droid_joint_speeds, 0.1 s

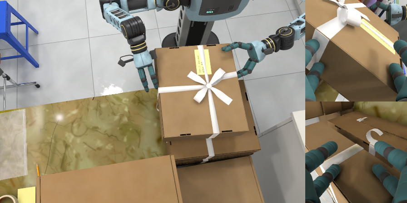R joints 14 89 21 110 -86 75 20, 500 -399 266, 73 18 -66, -67 5 -74, 47, tips 19 -32 131, 19 32 131, -19 32 131, -19 -32 131. L joints 123 41 -109 110 -3 15 -123, 471 -76 292, 22 -96 -19, -81 -29 52, 97, tips 19 57 131, 19 -56 131, -19 -56 131, -19 58 131. Torso joints 481. Camera 889 -460 1185, -33 6 -94, 16 99 1

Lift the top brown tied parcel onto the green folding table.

[-0.05, -0.49, 0.55, -0.47, -0.24, 0.59, -0.73, 0.58, 0.000, 0.000, 0.000, 0.000, 0.000, 0.000, 0.000, 0.000, 0.000, 0.000, 0.000, 0.000, 0.04, -0.72, 0.05, -0.12, 0.08, -0.62, 0.16, 0.26, 0.000, 0.000, 0.000, 0.000, -0.010, -0.007, 0.000, 0.000, 0.000, 0.000, 0.000, 0.000, 0.017]
